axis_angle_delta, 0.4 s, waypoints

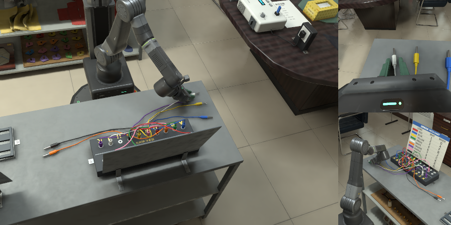R 465 337 18, -14 77 -62, 98 18 0, 23. Base. Camera 1375 -250 1232, -54 29 -79, 33 94 12

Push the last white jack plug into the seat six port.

position: 0.0 0.0 0.0; gripper: 0.0
base: 0.0 0.0 0.0
